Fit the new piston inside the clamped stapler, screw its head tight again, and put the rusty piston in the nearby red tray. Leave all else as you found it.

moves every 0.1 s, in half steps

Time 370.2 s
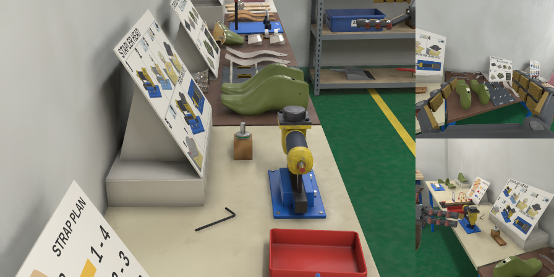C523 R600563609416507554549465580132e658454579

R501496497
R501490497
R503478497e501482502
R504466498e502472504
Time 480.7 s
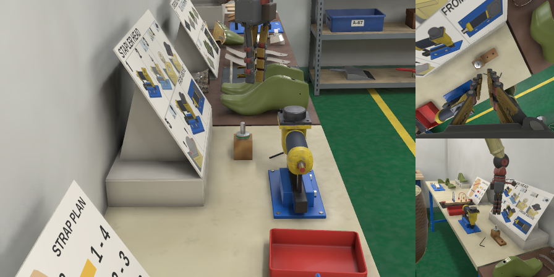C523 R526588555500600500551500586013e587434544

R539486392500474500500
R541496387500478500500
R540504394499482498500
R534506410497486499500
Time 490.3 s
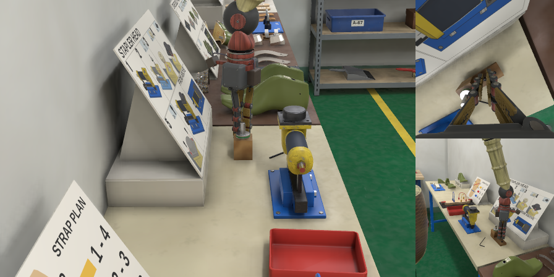C523 R518628565500600500554500584007e568466554

hold
hold
R502496499
R502494499
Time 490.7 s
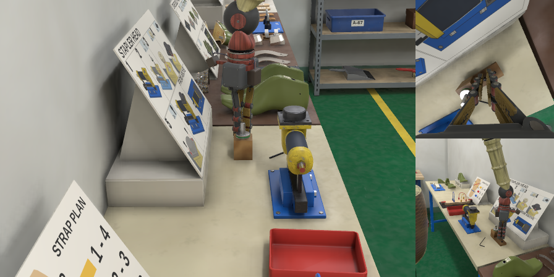C523 R518628565500600500554500584007e568466554

hold
R501494502
R501498502
R501502502
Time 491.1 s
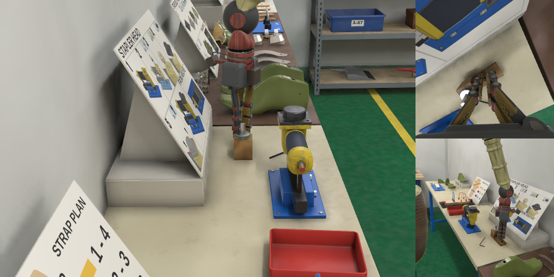C523 R518627565500600500554500584007e568466554

R502504499
R502506499
R502496499
hold
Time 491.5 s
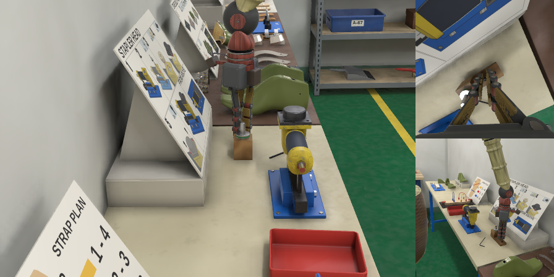C523 R518628565500600500554500584007e567466554

hold
hold
hold
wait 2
R504494500
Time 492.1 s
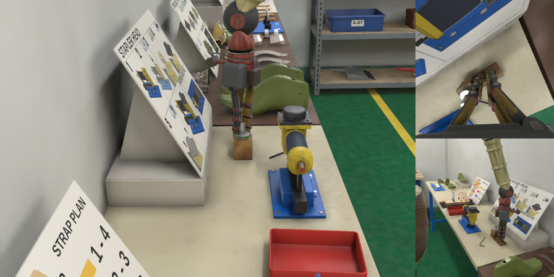C523 R518628565500600500554500584007e568466554

hold
R506494499
R505498498
R504500498
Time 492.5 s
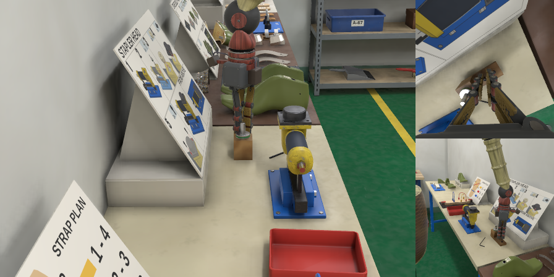C523 R519627565499600500554500584007e568466554

R502504499
R503506501
R503506501
R503506501
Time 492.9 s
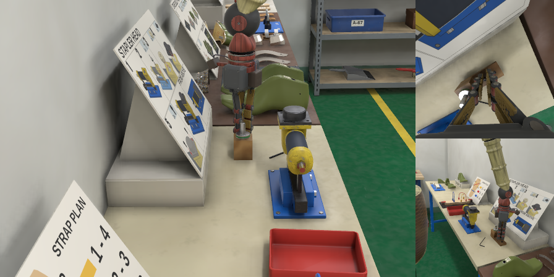C523 R519629565500600500554500584007e567467554

R502504499
hold
hold
hold
R503498501500502500510
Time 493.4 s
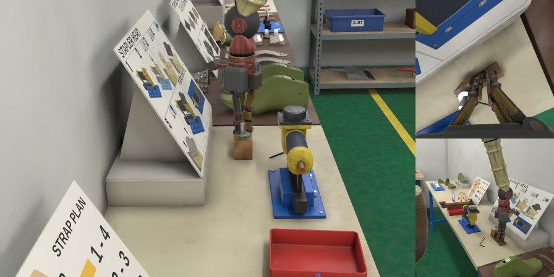C523 R519630565500600500554500584007e567468554

R503498501500502500506
hold
hold
hold
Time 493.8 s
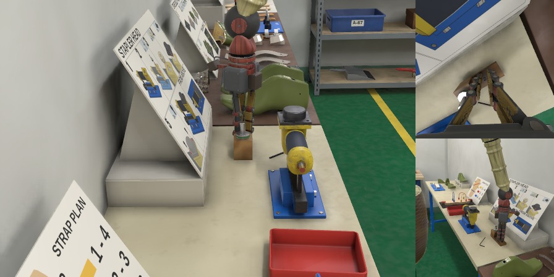C523 R519630565500600500554500584014e567468554

hold
hold
hold
R502470499
R502442499500500500537
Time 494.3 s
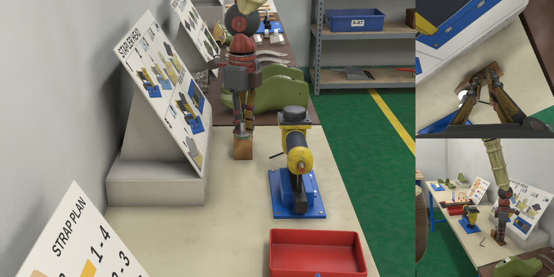C523 R519627565500600500554500584013e567467554

R501416497
R507410492500502500500
R509396485500506500500
R515388475499510498500
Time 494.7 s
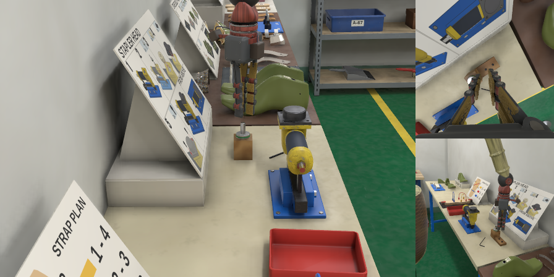C523 R520609563499600500556500583023e574453552

R517386466499512498500
R523392459499514498540
R529406447499514498534
R535424436499512498500
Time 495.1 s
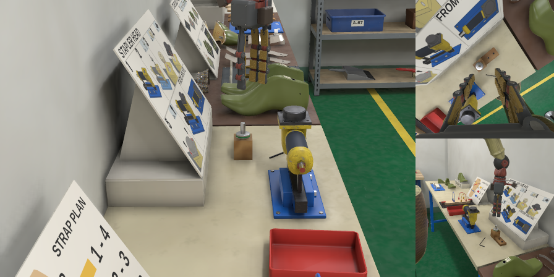C523 R525589554499600500564500577058e585436545

R542448419497510499500
R548466408497512499500
R557480399499512498500
R558486395499510498500
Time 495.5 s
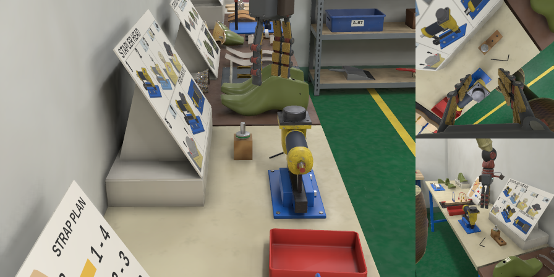C523 R534583536500600501570500572070e594428535

R558492395497510499500
R552496402497510499500
R539510432
R521522464
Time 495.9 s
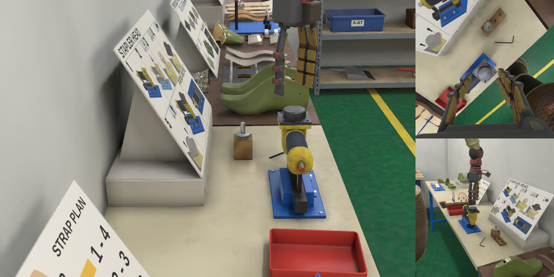C523 R543583519500600501573500568070e599425526

R508520490
R503508501
R502496504498502501500
R505496502
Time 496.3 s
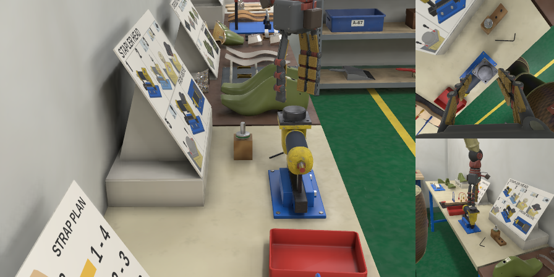C523 R544586518500600500574500568070e597427525

hold
hold
hold
hold
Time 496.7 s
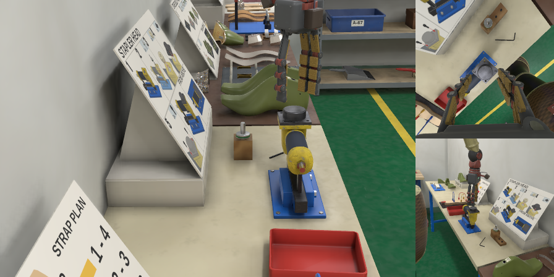C523 R544586518500600500574500567070e597426525

hold
hold
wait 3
R502496504
hold
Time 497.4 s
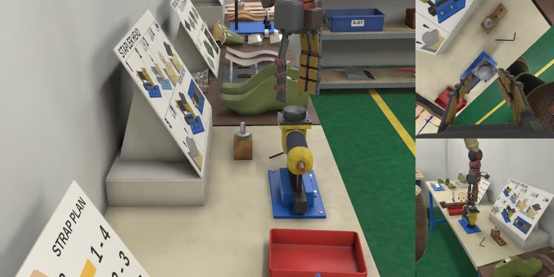C523 R544586518500600500574500567070e597426525

hold
hold
R503510503500500500494
R505524502
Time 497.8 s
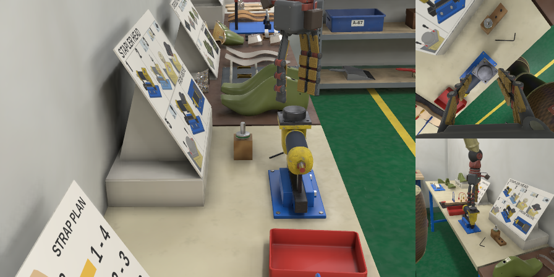C523 R544587519500600500574500567070e597427525

R505534502
R503530501
R503528503
R503524503
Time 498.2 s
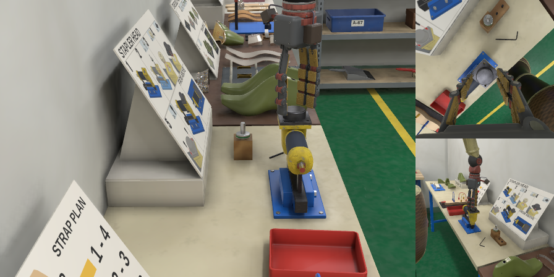C523 R544594519500600500574500567064e593431525

R503514503
hold
R501496502
R503496501501500502466
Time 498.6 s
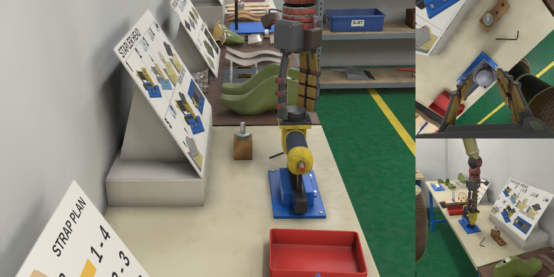C523 R544595519500600500574500567064e591433525

hold
hold
R503498503
hold
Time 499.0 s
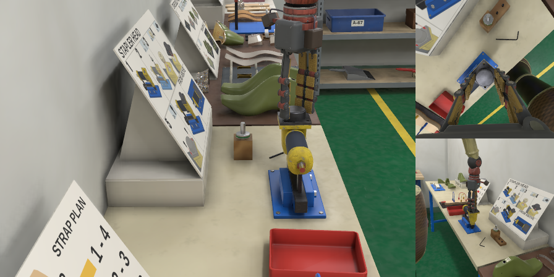C523 R544595519500600500574500567047e591432524

hold
hold
hold
hold
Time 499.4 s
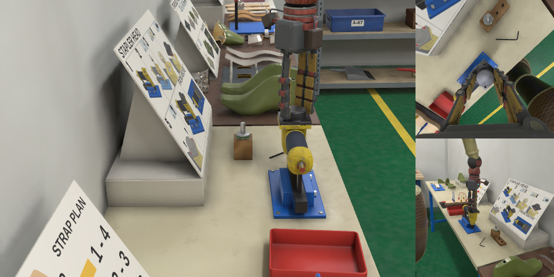C523 R544595519500600500574500567046e592432524

hold
R503476503
R498456501
R479452498
R454466495
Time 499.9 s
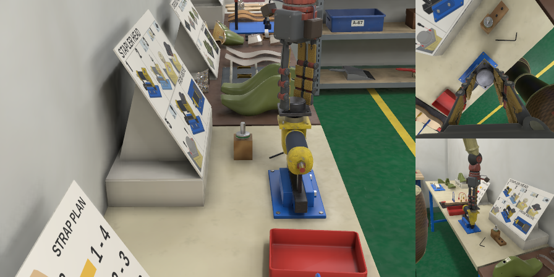C523 R543589518499600500574500567046e595429525

R422482492
R401494490
R397504490
R408516491498500501500
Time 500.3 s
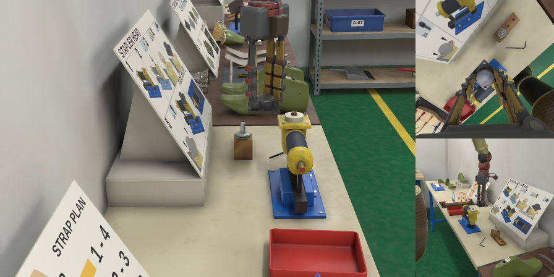C523 R525588516501600501574499568046e586434524

R436542494
R463570497
R488598499
R498612501
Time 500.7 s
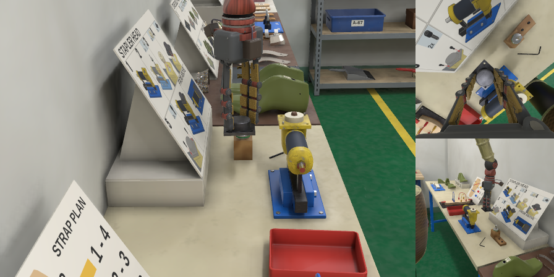C523 R515601515501600500574499568046e575447523

R505620502
R505616502
R505598502
R504572500
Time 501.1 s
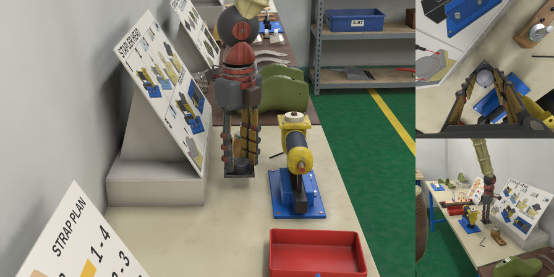C523 R515624515501600500574499567046e567464522

R504536500
R505512502
hold
R503496503
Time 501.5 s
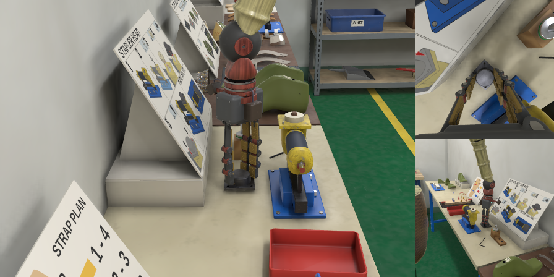C523 R515630515500600500574500568046e565468521

hold
R503498501
R503500501
R503504501
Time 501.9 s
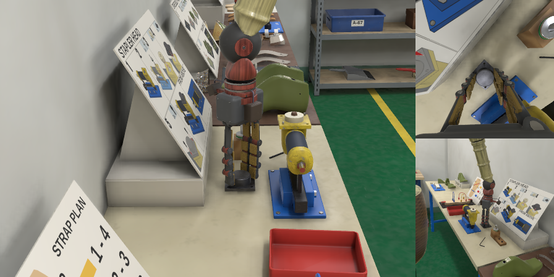C523 R515630515500600500574500567046e565468521

R501504502
R501506502
R503496501
R503496501
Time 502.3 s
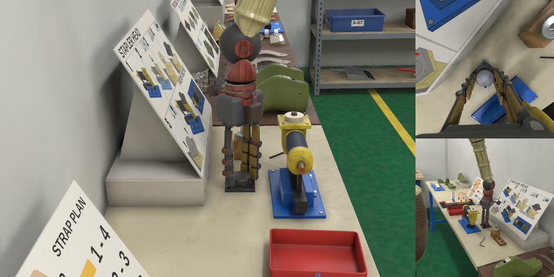C523 R515631515500600500574500567046e565469521

hold
hold
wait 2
R503496501500500500518
hold
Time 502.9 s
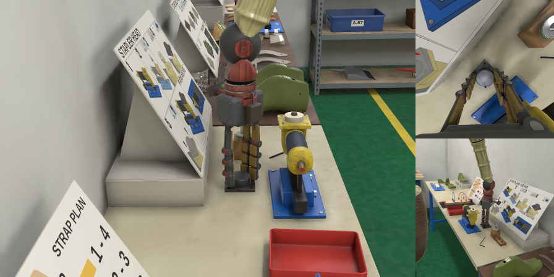C523 R515631515500600500574500567046e565469521

R501496502
hold
hold
hold
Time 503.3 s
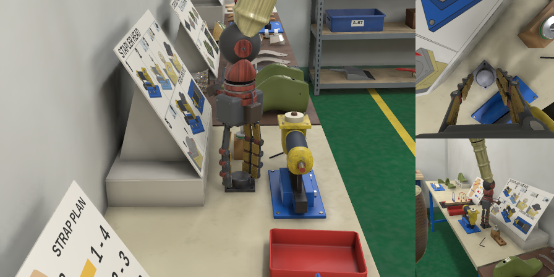C523 R515631515500600500574500568064e565469521

hold
hold
R503472501
R503446501
R501424502500512500500
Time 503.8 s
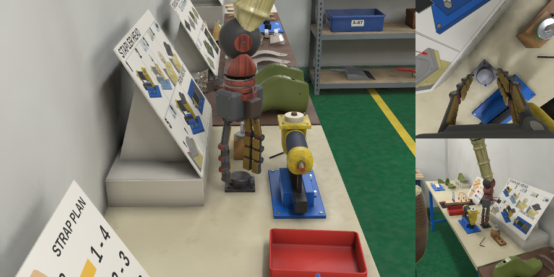C523 R515626515500600500574500567064e566465521

R503420503500528500500
R503414501500546500500
R501410502498560501500
R501410502497568499500
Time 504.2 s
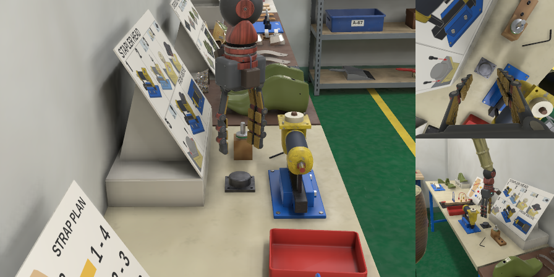C523 R515610515499600500590501544064e573453522

R501408502497570499500
R503410501499568498500
R510414502499568498500
R527430505499568498500
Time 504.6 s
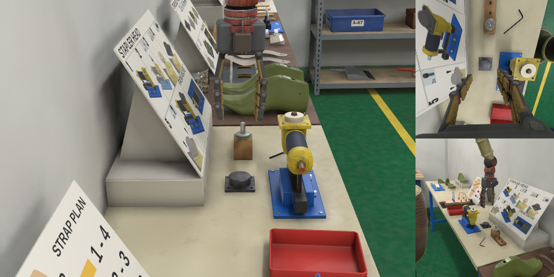C523 R515593515499600500600501498064e580441523

R547448507499566498500
R571472512499564498500
R587486513500562500500
R601496513500562500500
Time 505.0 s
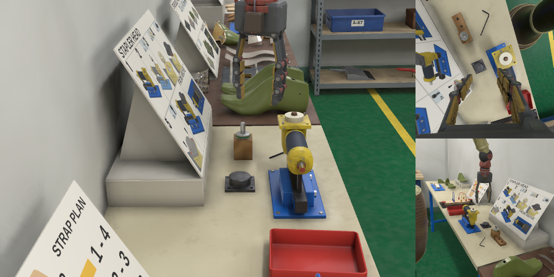C523 R528586516500600500589501454064e589432524

R598498513499560498496
R576504512499546498500
R548512509499530498500
R524512504499514498500
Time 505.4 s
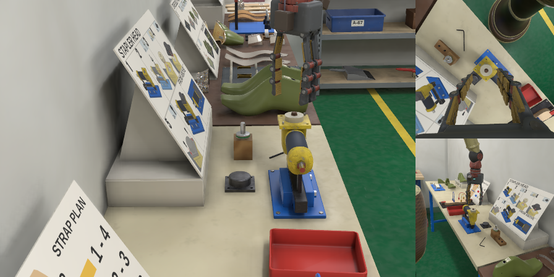C523 R543587518500600500570501428064e596428525

hold
hold
hold
hold
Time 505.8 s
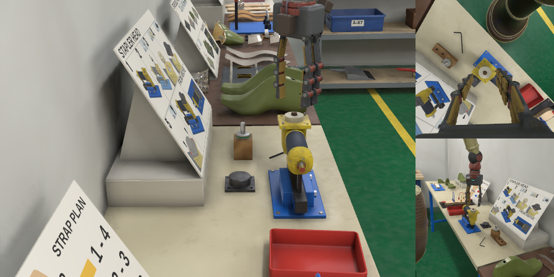C523 R544588518500600500568500427060e596428525

hold
R501496502
hold
hold
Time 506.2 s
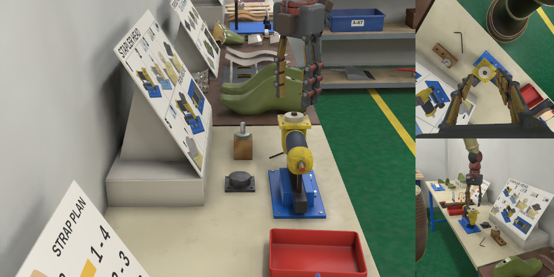C523 R544588518500600500568500427060e596428525

hold
hold
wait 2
R503510501500500500496
R503524501498502501500
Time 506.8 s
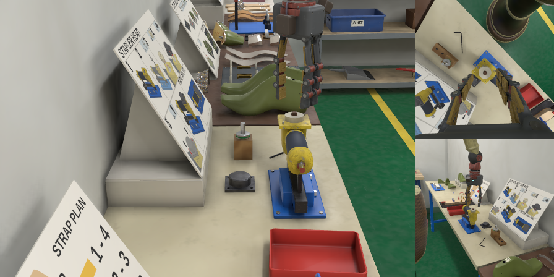C523 R544589518500600500568500427060e595428525

R505532502
R503528503
R503524503501500502500
R503522501
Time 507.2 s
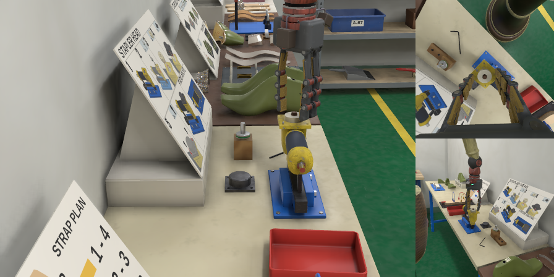C523 R544596519500600500567500426056e592433525

R503514501
hold
hold
R503496503500500500472
R501496502
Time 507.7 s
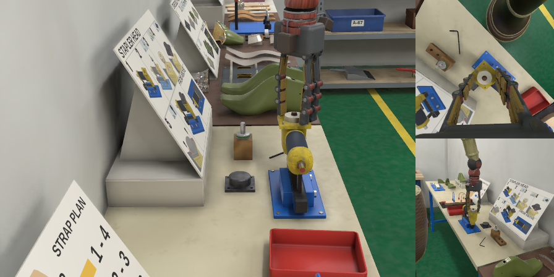C523 R544597518500600500567500426056e590434524

R501496502
hold
hold
hold
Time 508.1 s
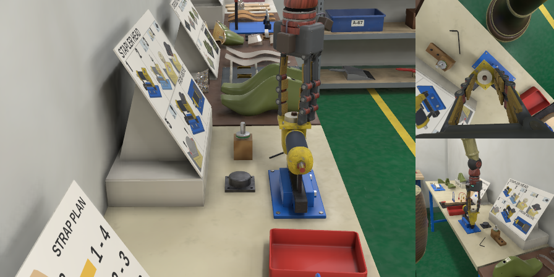C523 R544597518500600500567500426045e590434524

hold
hold
hold
hold
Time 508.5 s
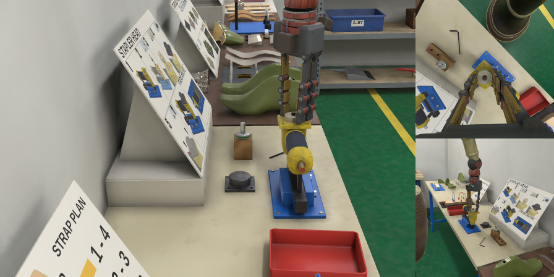C523 R544597518500600500567500426037e590434524

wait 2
R503478501
R502458499
R494448496
R486458489
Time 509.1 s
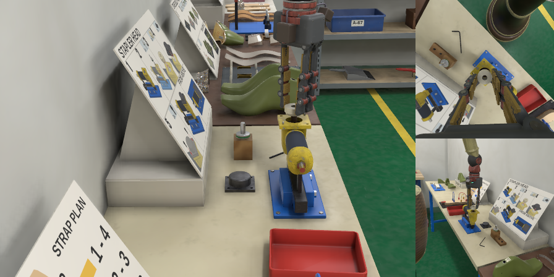C523 R544591518499600500567501426037e594430524

R464474468
R439488449
R424496436
R424500434
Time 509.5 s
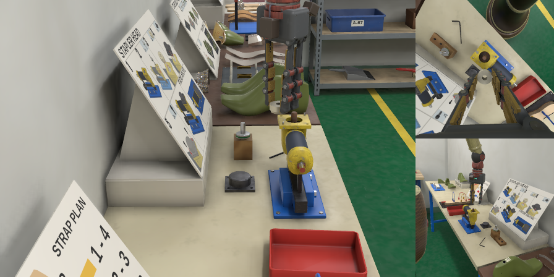C523 R533588509500600501567500426037e590432520

R426496435
R432498437
R440510446
R451530456
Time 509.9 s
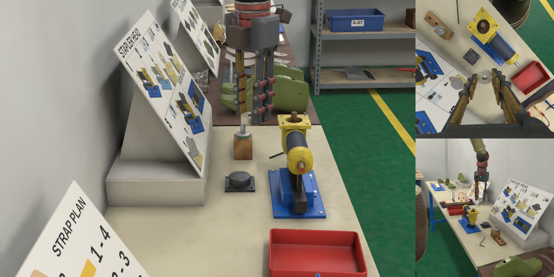C523 R519589496500600501567500426037e583439513

R469560475
R486584489
R499602498
R503606501
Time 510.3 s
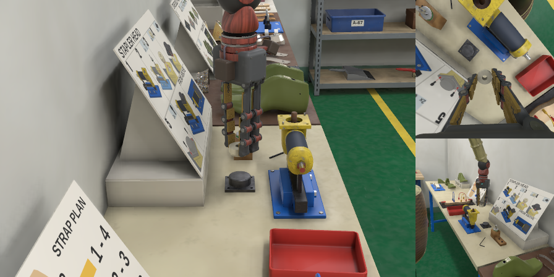C523 R514605492500600501567500426037e575451509

R503608503
R504604505
R504588505
R506566504
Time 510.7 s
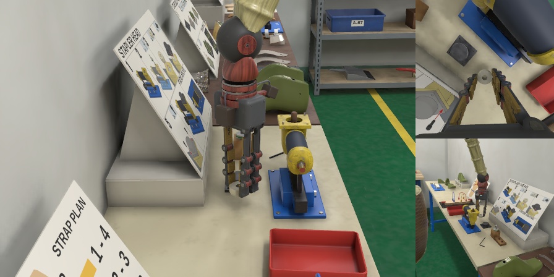C523 R514626492500600501567500426037e567467507

R503534503
R505510502498500501500
hold
hold
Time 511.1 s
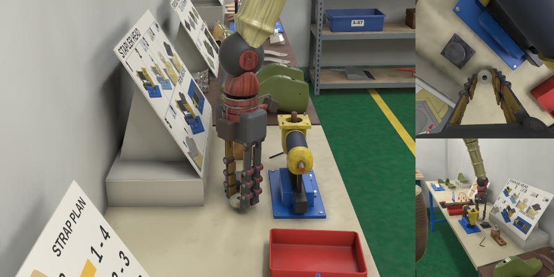C523 R514630492500600500567500426037e566471507

hold
R501498502
R501502502
R501508502
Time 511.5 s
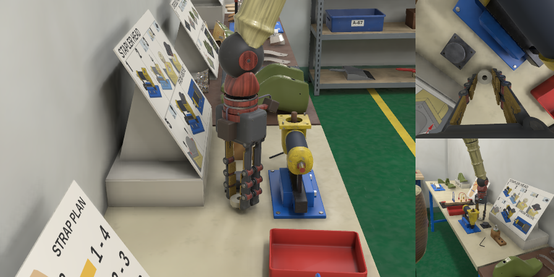C523 R514631492500600500567500426037e566471507

R501510502
R503496501
hold
R501496502
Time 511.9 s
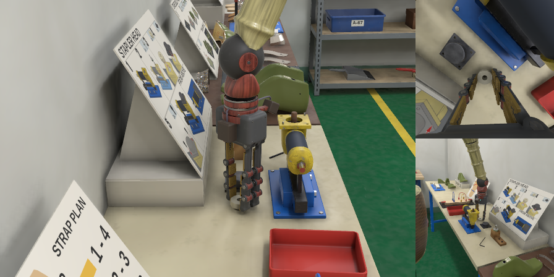C523 R514631492500600500567500426037e566472507

hold
hold
hold
R503496501500500500519
hold
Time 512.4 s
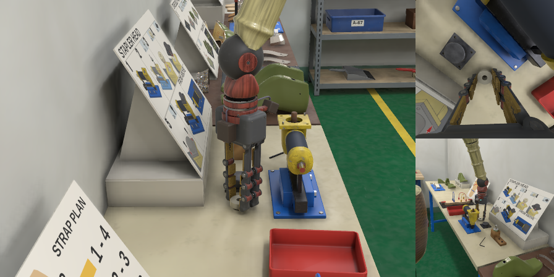C523 R514631492500600500567500426037e566472507

hold
hold
hold
hold
